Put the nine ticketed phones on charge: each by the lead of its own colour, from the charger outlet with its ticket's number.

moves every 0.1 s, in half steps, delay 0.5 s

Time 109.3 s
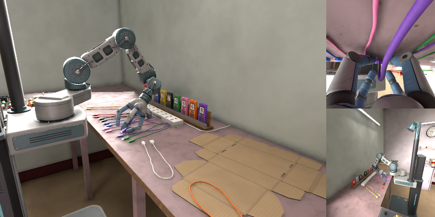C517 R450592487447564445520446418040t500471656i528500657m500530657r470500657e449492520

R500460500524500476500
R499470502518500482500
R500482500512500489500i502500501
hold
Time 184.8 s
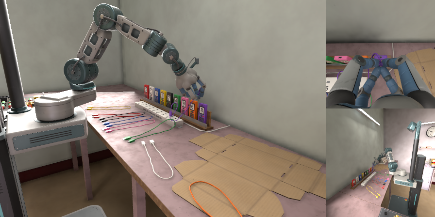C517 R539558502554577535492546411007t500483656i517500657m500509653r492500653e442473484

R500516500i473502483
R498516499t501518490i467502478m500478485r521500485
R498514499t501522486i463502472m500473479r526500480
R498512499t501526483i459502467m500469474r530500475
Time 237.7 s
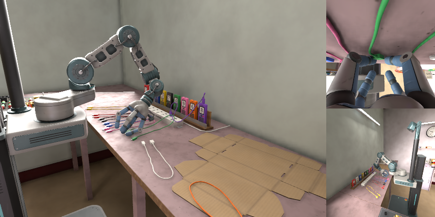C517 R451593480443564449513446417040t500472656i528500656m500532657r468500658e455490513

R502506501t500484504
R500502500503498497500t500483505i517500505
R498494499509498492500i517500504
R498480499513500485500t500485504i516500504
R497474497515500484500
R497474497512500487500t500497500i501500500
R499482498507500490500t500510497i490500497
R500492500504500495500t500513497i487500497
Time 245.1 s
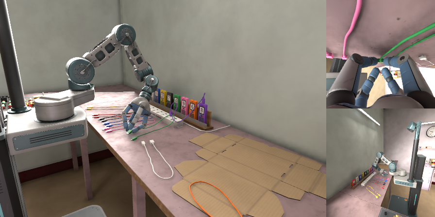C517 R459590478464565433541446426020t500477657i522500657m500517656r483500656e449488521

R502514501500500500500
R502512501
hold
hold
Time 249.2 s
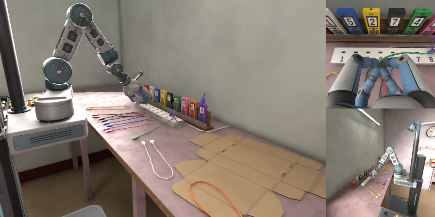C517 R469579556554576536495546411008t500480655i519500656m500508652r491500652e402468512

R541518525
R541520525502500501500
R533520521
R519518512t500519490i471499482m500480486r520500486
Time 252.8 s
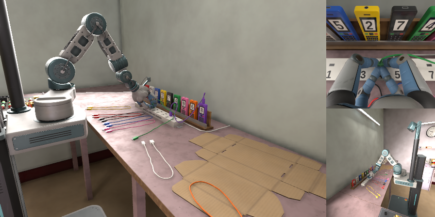C517 R480589563555575537495547412008t500481655i519500655m500508651r492500652e415477520

R497504497t500509496i486500493m500489493r511500493
R497506497t500499500i501500500m500501500r499500500
R497504497t500498500i502500500m500502500r498500500
R493502496
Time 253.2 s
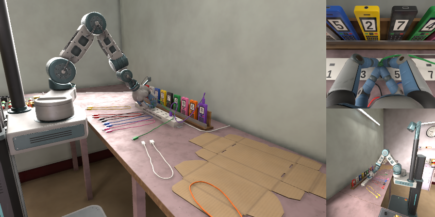C517 R480588563554576536495546411008t500481655i519500655m500508651r492500652e415476519

R486498490
R472488481
R461478471t500502499i498500499
R458468458497498503500m500504501r496500501
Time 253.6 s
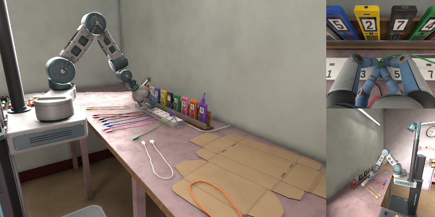C517 R479588563555575537495547412012t500478656i521500656m500510652r490500652e415476520

R460468446493496510500t500500501i501500501m500509503r492500503e448468451
R473470429486494519500t500498502i503500502m500511504r490500504e454468444
R486474416482494524500t500497502m500510504r491500503e471474450
R499480408479492529500i503500501r493500502
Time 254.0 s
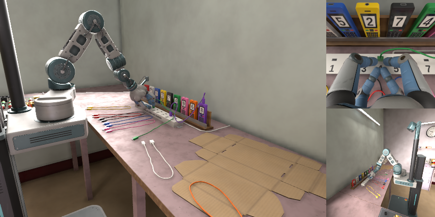C517 R475587560554576536495546412014t500477655i522500656m500511652r488500653e413474518

R500482404478490533500m500504502
R500482402476490532500
R504482403474490530500r499500501
R504484403474490532500m500501500
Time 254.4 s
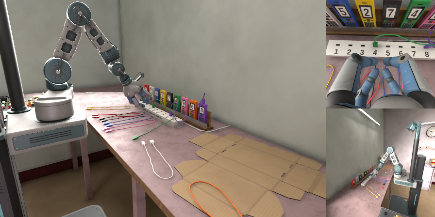C517 R468580547546582532494540408023t500477656i523500657m500519655r480500656e403468508

R504488403474492532500m500501500
R504498405474492530500
R504506405472490529500
R504514405472490529500
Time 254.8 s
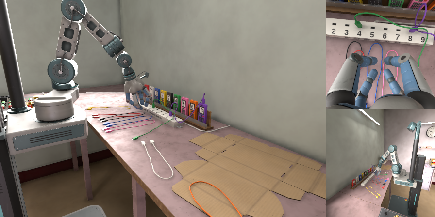C517 R467577526525595520493523403030t500475657i525500657m500524657r475500657e401464501

R503518407472490529500
R503518407470490529500
R503518407469492526500
R504520411470492524500
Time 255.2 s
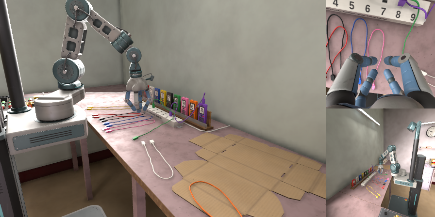C517 R467575506504600503497503400031t500475657i525500657m500525658r475500658e408463499

R501518419472492523500
R502514438478492516500
R502508459486494511500
R502504480492498506500
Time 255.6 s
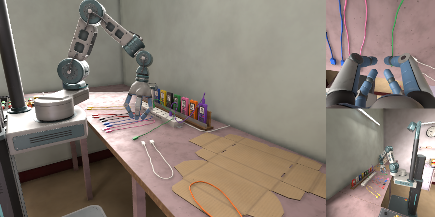C517 R467579486484597483506484402031t500475657i525500657m500525658r475500658e422467498

hold
hold
hold
R500504500495498503500
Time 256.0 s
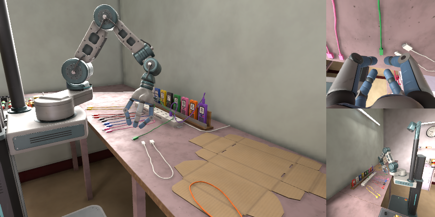C517 R467582470472590466514469406031t500475657i525500657m500525658r475500658e436472498

R499510502489498509500
R501520504481498515500
R502526507473498519500
R500530508470498522500
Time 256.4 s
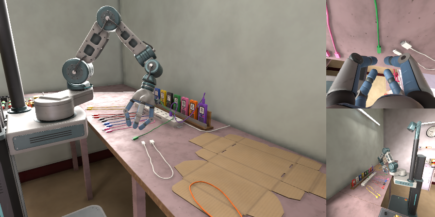C517 R467582468470588464515467407031t500475657i525500657m500525658r475500658e439473498

R500530508472498523500
R500530506478498518500
R499528504486498511500
R499524502494500505500
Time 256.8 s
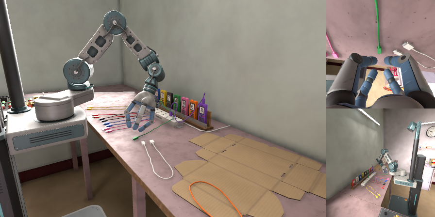C517 R467585469464582455519459411031t500475657i525500657m500525658r475500658e444477501

R500520500498500501500
R501514498
R500512500t500498501i502500501
hold
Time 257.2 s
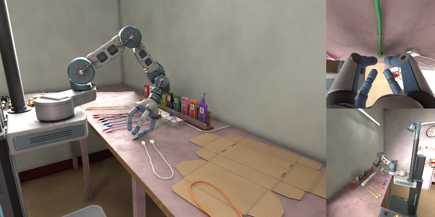C517 R466591470454566441527447420031t500475657i525500657m500525658r475500658e458491511

Rt500495503i505500503
Rt500494503i506500503
Rt500493503i507500503
Rt500500502i500500502m500495500r505500500
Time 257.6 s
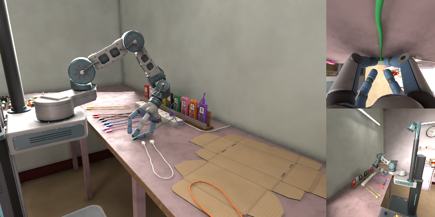C517 R466593470453564439528446421028t500478656i522500656m500525658r475500658e461495512

Rt500501502i499500502
Rt500502502i498500502m500495500r506500500
Rt500496501i504500501m500495500r506500500
Rm500495500r506500500
Rt500501500i499500500m500499499r502500499
Rt500503500i496500500m500497498r503500498
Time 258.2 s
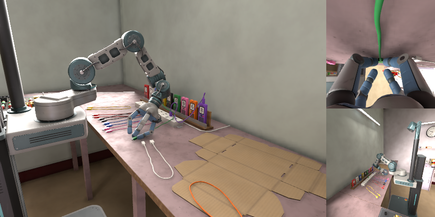C517 R466594470453564440528446421024t500480656i520500656m500524658r477500658e460495512

hold
hold
Ri497500499
hold
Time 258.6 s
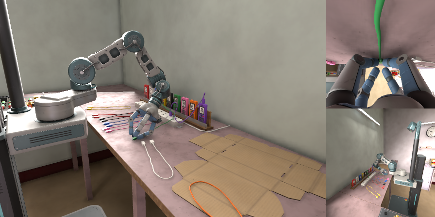C517 R466594470453564440528446421017t500481656i519500656m500518658r483500658e461496512

hold
R499500496
R499494496
R499484498
R501476498500496500500
R504478495500488500500
R505486491500478500500
R508494488500470500500
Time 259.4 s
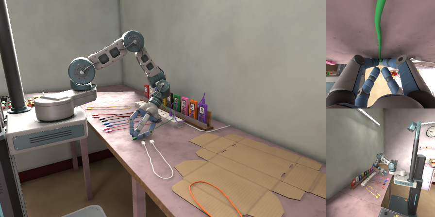C517 R466594470453564440528446421015t500482657i519500657m500516656r485500656e460495512

R508500486500464500500
R509502484500462500500
R509502484500462500500
R511502484498460499500
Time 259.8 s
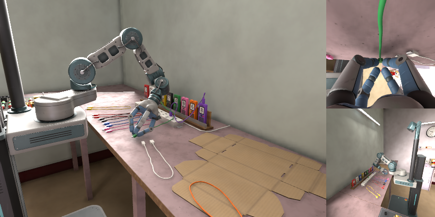C517 R467590469457565437532446422015t500481657i519500657m500516656r485500656e458492512

R511502484498460499500
R509500484500460500500
R510500482500462500500
R510502482500462500500
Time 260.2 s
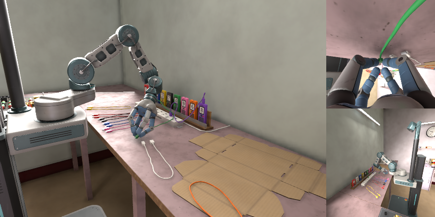C517 R469589465474565428551446433015t500482657i519500657m500516656r485500656e454489515

R509502484500462500500
R509502484500462500500
R509504484500464500500
R505508489500474500500e493502494
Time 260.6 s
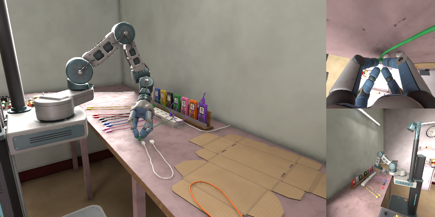C517 R472590462496564424569446451015t500481657i519500657m500516656r485500656e449487516

R504512495500484500500e495510496
R501516496e496514499
R501518498500498500500
R501518498
